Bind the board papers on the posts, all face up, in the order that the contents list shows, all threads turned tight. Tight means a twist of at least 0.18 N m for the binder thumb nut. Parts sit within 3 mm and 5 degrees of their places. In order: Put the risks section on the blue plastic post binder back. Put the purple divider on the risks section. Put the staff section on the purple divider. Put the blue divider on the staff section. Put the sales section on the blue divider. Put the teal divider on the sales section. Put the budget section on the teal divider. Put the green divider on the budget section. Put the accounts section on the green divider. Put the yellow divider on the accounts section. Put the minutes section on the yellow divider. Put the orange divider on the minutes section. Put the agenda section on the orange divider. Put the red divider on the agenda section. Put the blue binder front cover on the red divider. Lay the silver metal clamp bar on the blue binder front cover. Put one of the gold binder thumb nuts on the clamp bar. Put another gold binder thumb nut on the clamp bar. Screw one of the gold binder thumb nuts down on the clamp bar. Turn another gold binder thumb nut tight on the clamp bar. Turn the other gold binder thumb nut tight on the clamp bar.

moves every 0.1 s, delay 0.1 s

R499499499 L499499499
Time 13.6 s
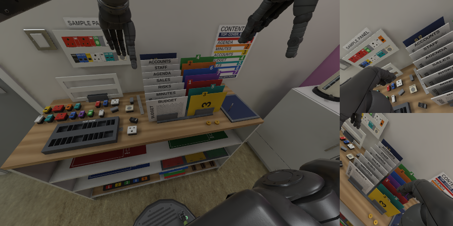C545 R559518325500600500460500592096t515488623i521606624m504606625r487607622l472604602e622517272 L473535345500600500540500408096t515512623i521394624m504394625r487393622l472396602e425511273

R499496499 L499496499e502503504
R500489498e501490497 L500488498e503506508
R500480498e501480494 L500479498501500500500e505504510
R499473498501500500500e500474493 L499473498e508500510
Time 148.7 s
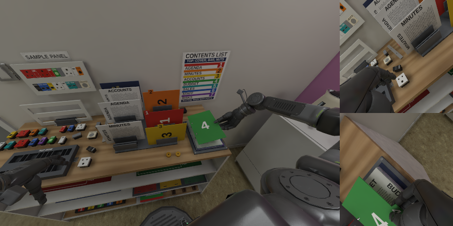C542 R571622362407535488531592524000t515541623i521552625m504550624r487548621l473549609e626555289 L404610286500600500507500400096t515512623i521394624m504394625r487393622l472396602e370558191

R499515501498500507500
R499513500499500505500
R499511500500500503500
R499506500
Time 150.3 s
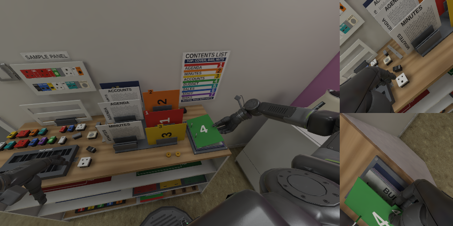C542 R571629362406531487528594521000t515538624i521554626m504552624r487549622l473551609e625557293 L404610286500600500507500400096t515512623i521394624m504394625r487393622l472396602e370558191

Rt500494501i500508500m500508501r500508500l499512500
Rt500497500i500504499r500509500l499510500
Rt500499500
Ri500499500l500502500
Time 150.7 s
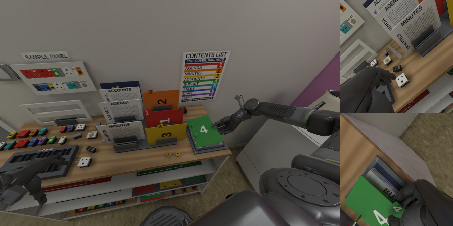C542 R570629362406531487528594521013t515533624i521562625m504560625r487558621l472561609e625558293 L404610286500600500507500400096t515512623i521394624m504394625r487393622l472396602e370558191

R500500500
R502501500
R506502501
R510503502
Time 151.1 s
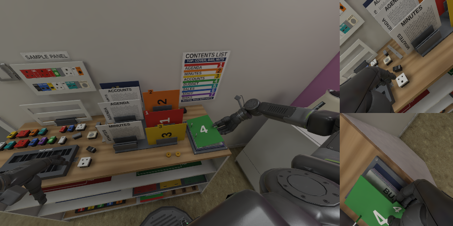C542 R571629362406531487528594521013t515533624i521561626m504560625r487561621l473563609e625558293 L404610286500600500507500400096t515512623i521394624m504394625r487393622l472396602e370558191

R513504502
R515505502
R516503503
R515500504
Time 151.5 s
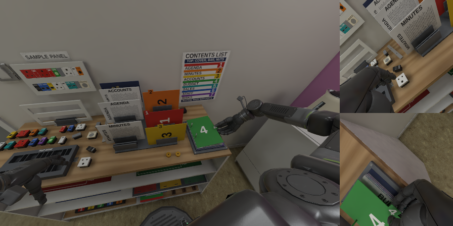C542 R576631363406531487528594521013t515533624i521561626m504560625r487561621l473563609e624558293 L404610286500600500507500400096t515512623i521394624m504394625r487393622l472396602e370558191

R514493503
R512486502
R506478502500499499500
R498472503502498498500
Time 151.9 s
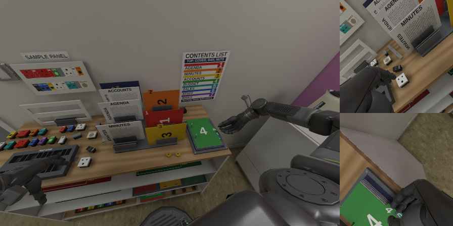C542 R582629364406531487528594521013t515533624i521561625m504561625r487561621l473563609e625558293 L404610286500600500507500400096t515512623i521394624m504394625r487393622l472396602e370558191

R485467504505496497500
R469466506508493494500
R454466508511490491500
R444465510514487489500
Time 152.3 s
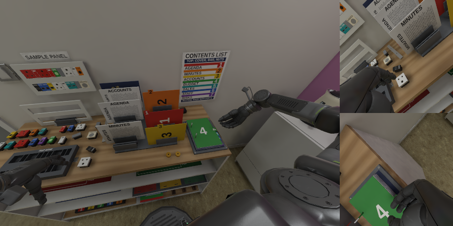C542 R577618366408536484531591528013t515533624i521561625m504561625r487561621l473563609e626555291 L404610286500600500507500400096t515512623i521394624m504394625r487393622l472396602e370558191

R439466510515486489500
R438466510516486489500
R437466510516486489500e482505531
R438466509516487489500e476500536
